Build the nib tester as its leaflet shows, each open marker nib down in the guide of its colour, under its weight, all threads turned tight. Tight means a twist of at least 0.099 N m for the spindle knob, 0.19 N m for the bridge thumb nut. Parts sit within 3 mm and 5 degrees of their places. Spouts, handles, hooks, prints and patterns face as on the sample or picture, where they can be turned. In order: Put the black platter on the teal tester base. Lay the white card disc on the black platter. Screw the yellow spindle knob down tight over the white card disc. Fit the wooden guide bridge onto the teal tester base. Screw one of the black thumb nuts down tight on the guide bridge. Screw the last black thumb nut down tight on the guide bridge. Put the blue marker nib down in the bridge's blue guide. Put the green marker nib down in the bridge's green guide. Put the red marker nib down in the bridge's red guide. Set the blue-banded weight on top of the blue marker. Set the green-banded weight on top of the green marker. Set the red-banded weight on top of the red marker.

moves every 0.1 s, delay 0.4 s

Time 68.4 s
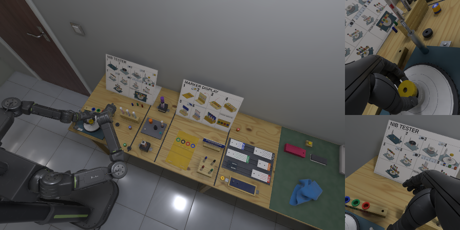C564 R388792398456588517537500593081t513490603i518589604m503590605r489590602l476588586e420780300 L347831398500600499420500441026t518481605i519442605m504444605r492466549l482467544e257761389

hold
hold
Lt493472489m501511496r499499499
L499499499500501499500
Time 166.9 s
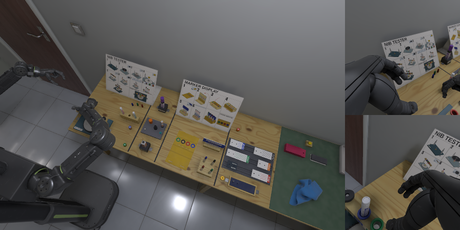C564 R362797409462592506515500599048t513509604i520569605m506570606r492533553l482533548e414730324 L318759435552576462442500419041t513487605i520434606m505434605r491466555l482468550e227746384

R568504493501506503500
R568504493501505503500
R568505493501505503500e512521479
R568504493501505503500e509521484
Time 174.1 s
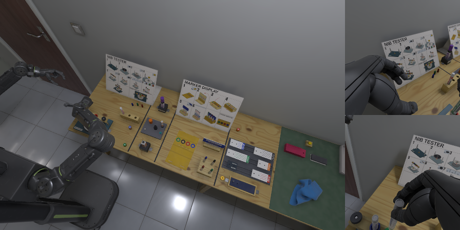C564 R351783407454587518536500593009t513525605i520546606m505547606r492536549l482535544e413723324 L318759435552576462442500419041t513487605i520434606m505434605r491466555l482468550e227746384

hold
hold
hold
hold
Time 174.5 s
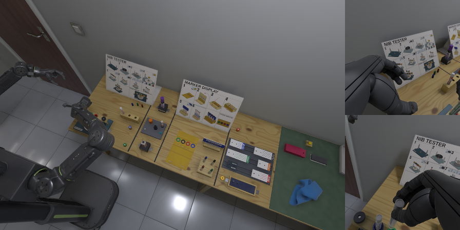C564 R350783407453587518536500593009t512525605i521546606m505548605r492535550l482534545e412723324 L318759435552576462442500419041t513487605i520434606m505434605r491466555l482468550e227746384

R501500498
hold
R501500498
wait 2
R500503497
R500508496
R500514496
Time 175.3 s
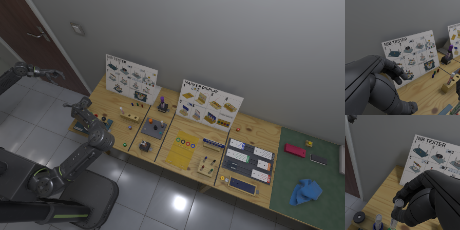C564 R350783407453587518536500593009t512525605i521545606m505548605r492535550l482534545e413723324 L318759435552576462442500419041t513487605i520434606m505434605r491466555l482468550e227746384

R500518497t502507499
R500520498
R500522499e498512506
R500523500e498512506
R501523501e497514507
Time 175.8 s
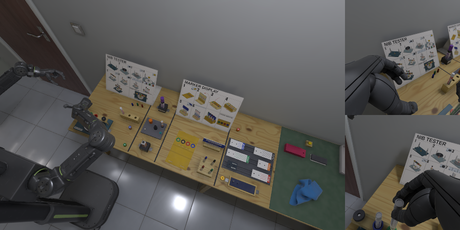C564 R350786406453587518536500593009t512525605i521545606m505548605r492535550l482534545e413726324 L318759435552576462442500419041t513487605i520434606m505434605r491466555l482468550e227746384

R501523501
R500523501
R500522500
R500520500
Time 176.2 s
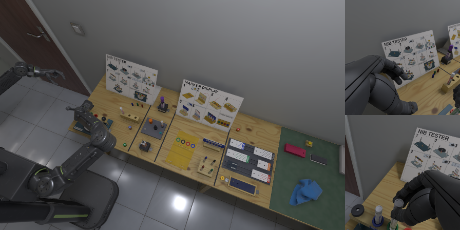C564 R350794406453587518536500593009t513525605i521545606m505548605r492535550l482534545e413731326 L318759435552576462442500419041t513487605i520434606m505434605r491466555l482468550e227746384

R500517499
R500514499
R500509498t501507498i498495498m500497499
hold
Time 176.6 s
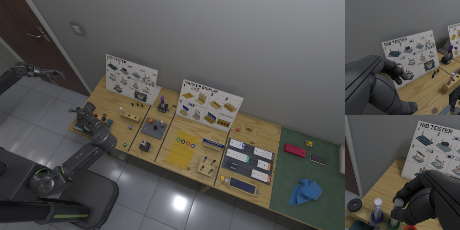C564 R350802407453587518536500593009t513525605i521546606m505548605r492535550l482534545e413736328 L318759435552576462442500419041t513487605i520434606m505434605r491466555l482468550e227746384

hold
hold
hold
hold
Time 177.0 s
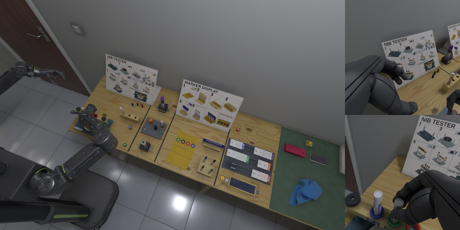C564 R350806407453587518536500593009t513525605i521545606m505548605r492535550l482534545e413740328 L318759435552576462442500419041t513487605i520434606m505434605r491466555l482468550e227746384

R501499499500499500500t500505499i499497499m500498500
Rt500502500i500499500m500499500
R501498499t500499500i500501500m500501500
R501497499t500499500i500501500
R503493498500501500500t500498500i500502500m500502500
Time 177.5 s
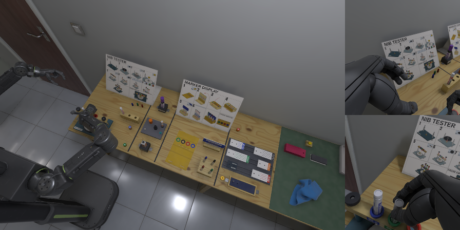C564 R350807407453587518536500593009t513525605i520545606m505548606r492535550l482534545e413740328 L318759435552576462442500419041t513487605i520434606m505434605r491466555l482468550e227746384

R505488497t500497500i500503500m500503500
R512480496t500494500i500508500m500508500r500500501l500500501e505482492
R520474496t500490499i499515499m500512499r500499502l500499502
R536479498t500487499i499518499m500516499r500498503l500499503
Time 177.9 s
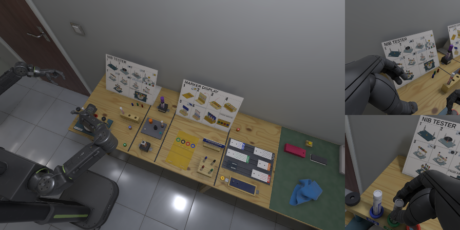C564 R351806407453587518536500593013t513523605i521547606m505549606r492535550l482534545e413739328 L318759435552576462442500419041t513487605i520434606m505434605r491466555l482468550e227746384

R550489502t500489499i500516499m500514499l501499503
R562499505t500494500m500509500r500500502l501500503
R567503507t500499500i500504500r500500502e513498481
R568504508e513504481
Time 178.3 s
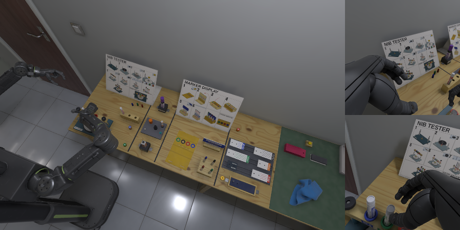C564 R357799406453587518536500593034t513514605i520560605m505561605r492534552l482533547e416733324 L318759435552576462442500419041t513487605i520434606m505434605r491466555l482468550e227746384

R568504507e513512482
R568505507r500501501e511518486
R566505506
R560505506500499499500
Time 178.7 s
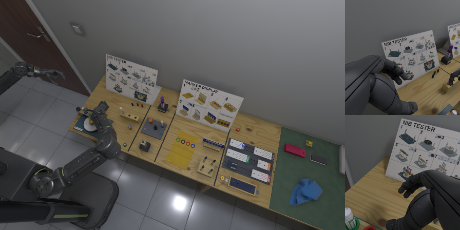C564 R378799408453586518536500593048t513509604i520570605m505569605r492533554l482533550e421731316 L318759435552576462442500419041t513487605i520434606m505434605r491466555l482468550e227746384

R551504505
R537503503
R525502501
hold
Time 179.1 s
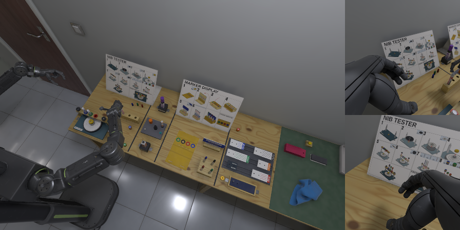C564 R400801411453587518536501593048t513509604i520570605m505569605r492534555l482533550e424738311 L318759435552576463442500419041t513487605i520434606m505434605r491466555l482468550e227746384

R505500499
hold
hold
hold
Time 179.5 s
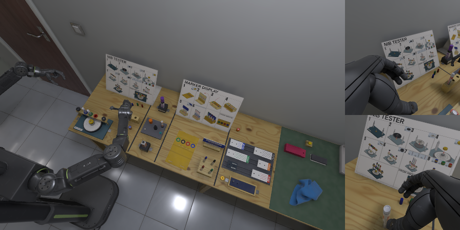C564 R411802412453587517535501594048t513509604i520570605m505569605r492534555l482533550e425743310 L318759435552576462442500419041t513487605i520434606m505434605r491466555l482468550e227746384

hold
R498499499
R497498500
hold
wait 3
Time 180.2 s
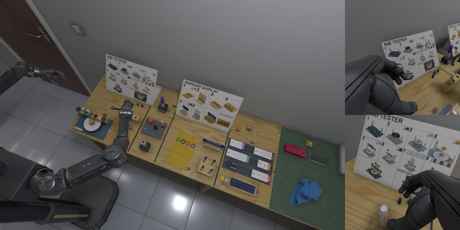C564 R411802412454587517535500594048t513509604i520570605m505569605r492534555l482533550e425743310 L318759435552576462442500419041t513487605i520434606m505434605r491466555l482468550e227746384

R497505499t500505500i500495500m500495500
R493511500
R490517501501501500500t500505500i500495500m500495500
R489519502t500504500i500495500m500495500
R489518502t500504500i500495500m500495500
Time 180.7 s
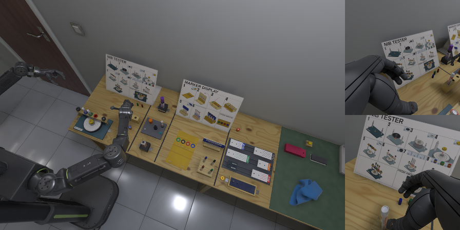C564 R411802412453587517535500594047t513510604i520569605m505569605r492534555l482533550e425743310 L318759435552576462442500419041t513487605i520434606m505434605r491466555l482468550e227746384

R490516502t500504500i500495500m500495500e494505511
R492513501t500504500i500495500m500495500
R493511500t500504500i500495500m500495500
Rt500504500i500495500m500495500
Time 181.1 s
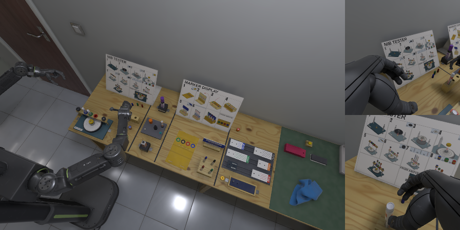C564 R408808413454587518536500593034t513515604i520562605m505562605r492534555l482533550e424745312 L318759435552576462442500419041t513487605i520434606m505434605r491466555l482468550e227746384

Rt500504500i500495500m500495500
R499500499t500504500i500495500m500495500
Rt500504500i500495500m500495500
Rt500504500i500495500m500495500
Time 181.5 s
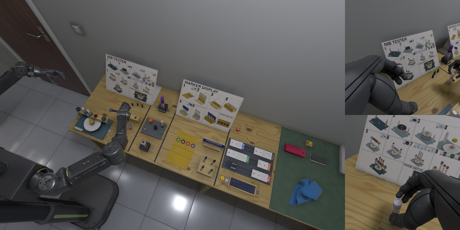C564 R405812414454587518536500593024t513520604i520556605m505556605r492534555l482533550e422746315 L318759435552576462442500419041t513487605i520434606m505434605r491466555l482468550e227746384

Rt500504500i500495500m500495500
Rt500505500i500495500m500495500
Rt499500500i500494500m500499500
Rt500505499i499498499m500498499
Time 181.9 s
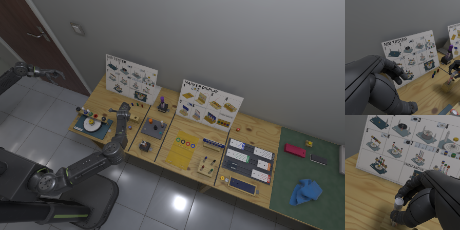C564 R405813414454587518536500593014t513524604i520550605m505550605r492534555l482533550e422746315 L318759435552576462442500419041t513487605i520434606m505434605r491466555l482468550e227746384

Rt500509497i499497498m500497498r500500498l500500498
Ri499499498
Rt501508498i500497499m500496499r500500497
Ri499496499l500500498
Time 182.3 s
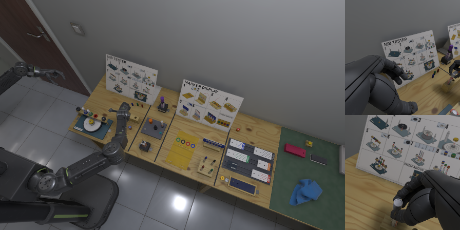C564 R405813414454587518536500593011t513524605i520547606m505548606r492534555l482533550e422746315 L318759435552576462442500419041t513487605i520434606m505434605r491466555l482468550e227746384

Ri499495499r500500498
R499497498r500500498l500500498
R499492498t501508498m499496498l500501498
R500483499r500501499
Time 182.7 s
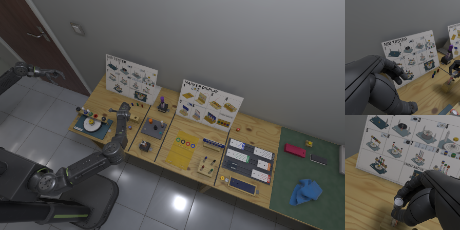C564 R405813414454587518536500593010t513526604i520548606m506548606r492534552l482533548e422746315 L318759435552576462442500419041t513487605i520434606m505434605r491466555l482468550e227746384

R499473499r499501499
R499464499t501509498
R499458498
R494456497r500501499e502478494
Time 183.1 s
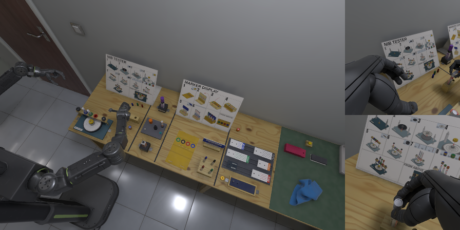C564 R405811414454587518536500593009t513525605i520547606m505547606r492534551l482534545e423745314 L318759435552576462442500419041t513487605i520434606m505434605r491466555l482468550e227746384

R485456495l500500499e500473496
R471460492m500496498e498470497
R457465488r500500499e496468498
R445473485i499495498e493469502
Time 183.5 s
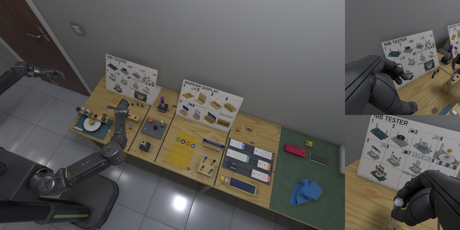C564 R405798414454587519536499593009t513526605i520548606m505547606r491535550l482534545e424739312 L318759435552576462442500419041t513487605i520434606m505434605r491466555l482468550e227746384

R438481483e492474504
R436489482e491482508
R436493482e491490511
R440496483e490494514
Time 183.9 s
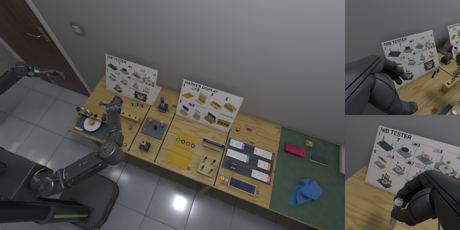C564 R393786411454587519536499593009t513526605i520547606m505547605r492535549l482534544e423728310 L318759435552576462442500419041t513487605i520434606m505434605r491466555l482468550e227746384

R447497485
R459499488
R471499491500499501500
R483500494
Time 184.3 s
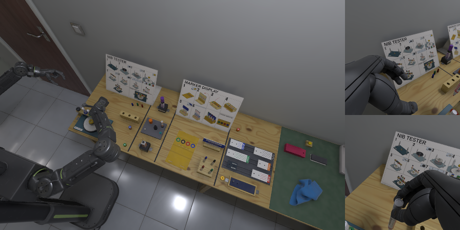C564 R372783406454587519536499593009t513525605i520547605m505547605r492535549l482534544e420723313 L318759435552576462442500419041t513487605i520434606m505434605r491466555l482468550e227746384

hold
R497500498
hold
hold
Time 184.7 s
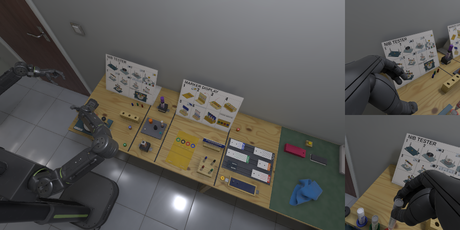C564 R361783403454587518536499593009t513525605i520547605m505547605r492535549l482534544e418723316 L318759435552576462442500419041t513487605i520434606m505434605r491466555l482468550e227746384

hold
hold
R501500498
hold
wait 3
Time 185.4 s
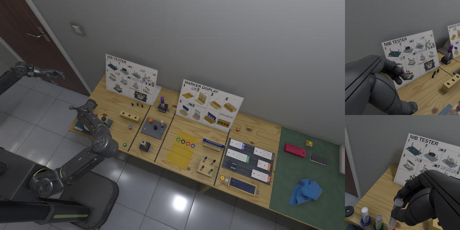C564 R360783403453587518536500593009t513525605i520547605m505547605r492535549l482534544e418723317 L318759435552576462442500419041t513487605i520434606m505434605r491466555l482468550e227746384

R502503498
R504507498
R505513497
R503517498
R502521498
R500522499e499512506
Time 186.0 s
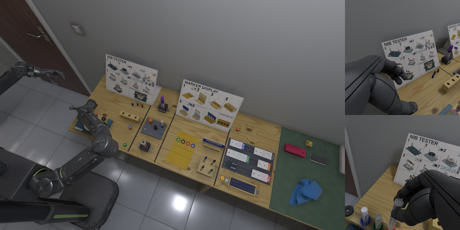C564 R360784402453587518536500593009t513525605i520547605m505547605r492535549l482534544e419724316 L318759435552576462442500419041t513487605i520434606m505434605r491466555l482468550e227746384

R499523500
R497523501
R496523501
R496523501
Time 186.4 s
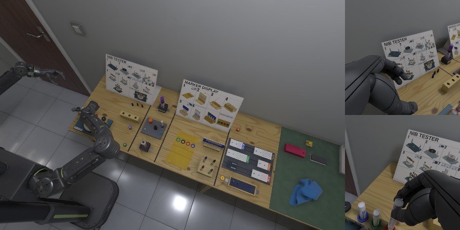C564 R361790402453587518535500593009t513525605i520547605m505547605r492535549l482534544e419728317 L318759435552576462442500419041t513487605i520434606m505434605r491466555l482468550e227746384

R497522500
R499521500
R500517499
R500514499
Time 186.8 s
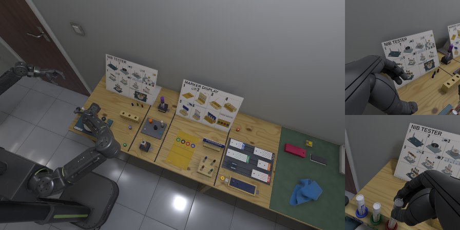C564 R360798403453587518536500593009t513525605i520547605m505547605r492535549l482534544e419733319 L318759435552576462442500419041t513487605i520434606m505434605r491466555l482468550e227746384

hold
hold
R500501499
hold
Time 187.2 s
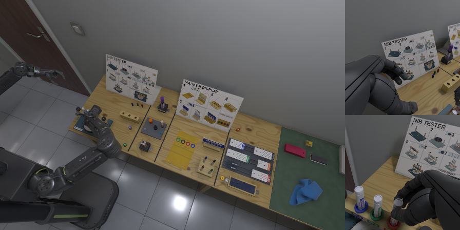C564 R360805403453587518535500593009t513525605i520547605m505547605r492535549l482534544e419738321 L318759435552576462442500419041t513487605i520434606m505434605r491466555l482468550e227746384

hold
hold
Rt500505499i500498500m500498500
R500499499500499500500t499500500i500500501m500500501
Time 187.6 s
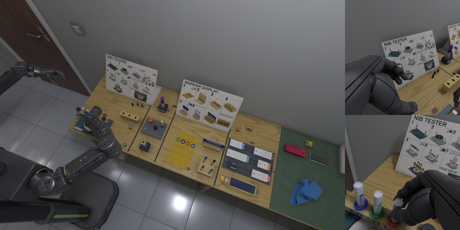C564 R360806403453587518536500593009t513525605i520547605m505547605r492535549l482534544e418740321 L318759435552576462442500419041t513487605i520434606m505434605r491466555l482468550e227746384

R501498498500500500500t500499500i500501500m500501500
R501497498t500498500i500501499m500502499e499495501
R503493498t500498500i500502499m500502499
R505488497t500497500i500503500m500503500
R512482494500501500500t500493500i500510500m500510500r500500502l500500501
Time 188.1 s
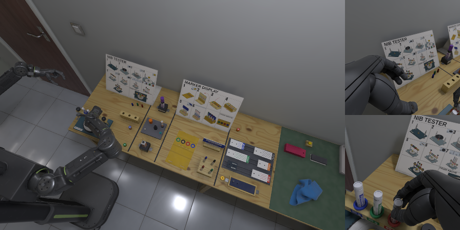C564 R360806403453587518535500594011t513525605i520548606m505548606r492535549l482534544e419739321 L318759435552576462442500419041t513487605i520434606m505434605r491466555l482468550e227746384

R521479491500503501500t500489500i500515500m500515500r500500503
R535492487501507502500t500485500i500518500m500519500l501499505
R546510483502511503500t500485500i500517500m500517500r500500503l501499504e520514467
R554526481503513504500t500491500e520525464
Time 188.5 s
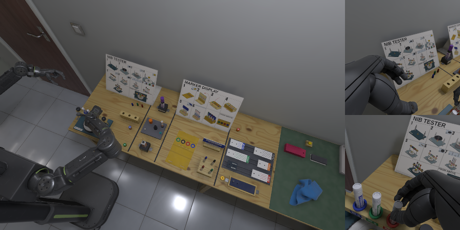C564 R361804403453587518536500593016t513522605i520551606m505550605r492535549l482534544e419736319 L318759435552576462442500419041t513487605i520434606m505434605r491466555l482468550e227746384

R557533480503514504500e518527464
R558535480503515504500r500500502l500500501
R558535480503515504500l500500501
R558535480503515503500
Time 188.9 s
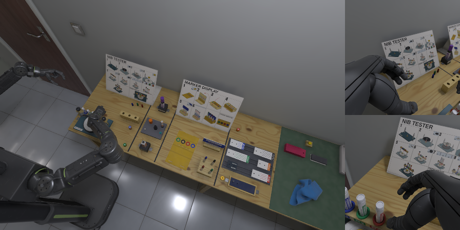C564 R373802399453585523543499590052t513506605i520571606m505571606r492535552l482533548e425739309 L318759435552576462442500419041t513487605i520434606m505434605r491466555l482468550e227746384

R557534480503515503500r500499501
R557534480502515503500
R556534481502515504500e502519477
R550531482502513504500e500518483
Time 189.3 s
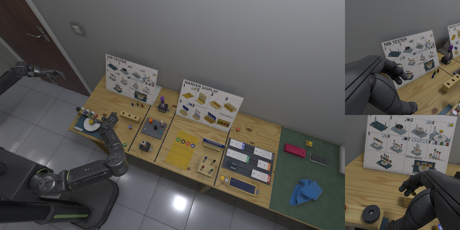C564 R392814393454582534558499581057t513504605i520574606m505574605r492535554l482533550e430748296 L318759435552576462442500419041t513487605i520434606m505434605r491466555l482468550e227746384

R543526485502511503500e499516488
R531519488502509502500e499512491
R521512492
R511506495501504500500
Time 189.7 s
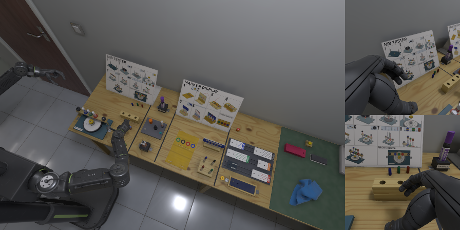C564 R412826387457579544571500570057t513504605i520574606m505574605r492534555l482533550e431755287 L318759435552576462442500419041t513487605i520434606m505434605r491466555l482468550e227746384

hold
hold
hold
hold
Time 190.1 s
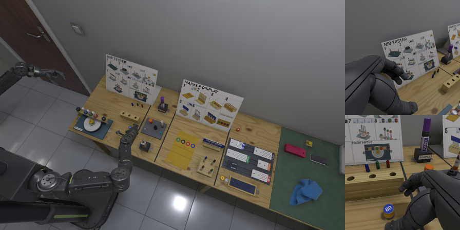C564 R422832383459577549577500563057t513504605i520574606m505574605r492534555l482533550e431758284 L318759435552577462442500419041t513487605i520434606m505434605r491466555l482468550e227746384

hold
R499499500
R498499501
hold
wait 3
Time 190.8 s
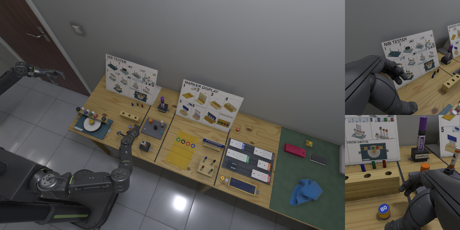C564 R423832383460577550578500562057t513504605i520574606m505574605r492534555l482533550e431759284 L318759435552576462442500419041t513487605i520434606m505434605r491466555l482468550e227746384

R497504502t500502500i500496500m500495500
R494509505500499500500
R492514508i500496500m500495500
R491516510t500502500i500496500m500495500
R491517510i500495500m500495500
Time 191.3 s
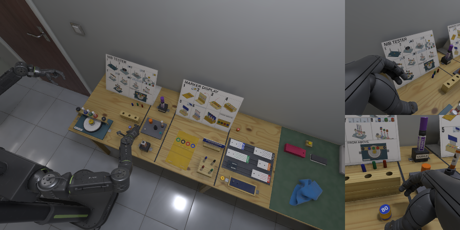C564 R423832383460577550578500562057t513504605i520574606m505574605r492534555l482533550e431759284 L318759435552576462442500419041t513487605i520434606m505434605r491466555l482468550e227746384

R491515509i500495500m500495500
R492512507t500502500i500495500m500495500
R494509505501500500500i500494500m500495500
R496505503i500494500m500495500
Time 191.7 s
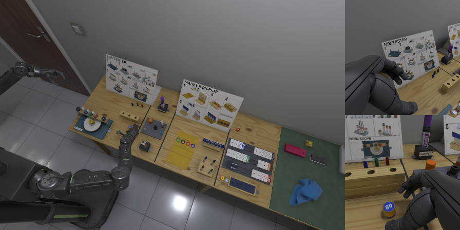C564 R420837386459577549577500563049t513506605i520569606m505568605r492534555l482533550e429763288 L318759435552577462442500419041t513487605i520434606m505434605r491466555l482468550e227746384

Rt500503500i500494500m500495500
Ri500494500m500495500
Ri500494500m500495500
Rt500505500i500494500m500494500
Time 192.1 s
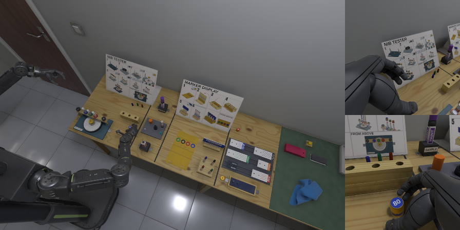C564 R418841389459577550577500563041t513508605i520562606m505561605r492534555l482533550e428767291 L318759435552576462442500419041t513487605i520434606m505434605r491466555l482468550e227746384

Rt500505500i500494500m500494500
Rt500506500i500494500m500494500
Rt500508500i499494500m500494500
Rt500508500i499494500m500494500
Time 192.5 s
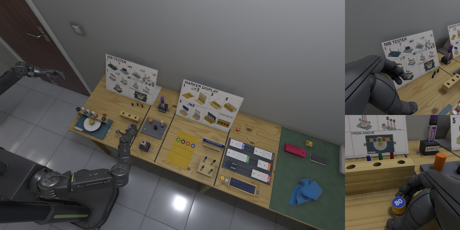C564 R418842389459576550577500563032t513510605i520555606m505556606r492534555l482533550e428767291 L318759435552576462442500419041t513487605i520434606m505434605r491466555l482468550e227746384

Rt500503499i500493499m500499499
Rt500508498i499496498m500497498
Rt500512497i499496498m500496497r500500498l500500498
Rt501513498l501500498
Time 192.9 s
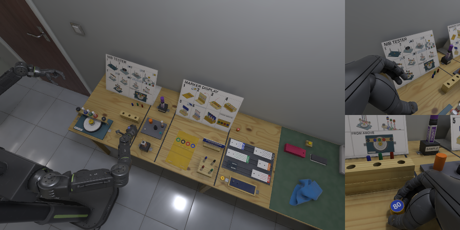C564 R418842389459576550577500563020t513516605i520549606m505549606r492534555l482533550e428767291 L318759435552576462442500419041t513487605i520434606m505434605r491466555l482468550e227746384

Rt501511498r500500498
Ri499495498m499495498r500500498l501501498
hold
R500497499
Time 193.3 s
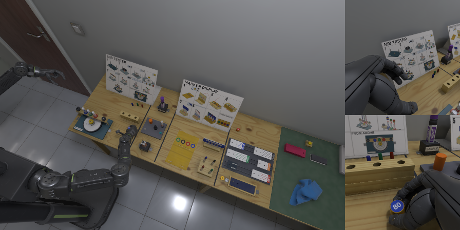C564 R418842389459576550577500563019t512517605i520548606m506549605r492534554l482533549e428767291 L318759435552576462442500419041t513487605i520434606m505434605r491466555l482468550e227746384

R500492499t502510498r500500498l500500498
R498483500
R495473502500499500500
R486465507500495500500r500501498l500501499
